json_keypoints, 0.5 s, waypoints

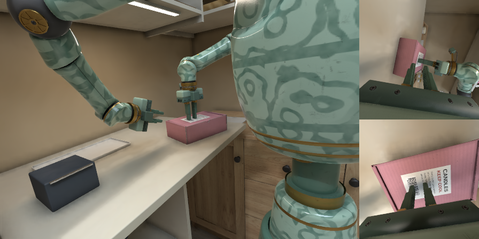R 470 68 946, 1 0 -100, 13 -99 0, 22. L 439 230 984, 41 -85 -32, 5 -33 94, 20. Base. Camera -232 472 1145, 87 -43 -25, -46 -88 -10
{"right": {"points": [469.3, 67.6, 1066.2, 467.6, 88.5, 946.3, 472.9, 47.3, 946.2]}, "left": {"points": [389.6, 332.8, 1022.0, 439.6, 223.6, 1002.4, 437.7, 236.9, 964.7]}, "base": [0.0, 0.0, 0.000]}

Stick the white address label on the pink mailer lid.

{"right": {"points": [464.3, 35.4, 1106.2, 462.2, 59.2, 986.5, 468.3, 14.1, 986.1]}, "left": {"points": [383.4, 342.3, 1034.9, 433.9, 231.9, 1018.6, 431.2, 248.4, 972.5]}, "base": [0.1, 0.1, -0.001]}
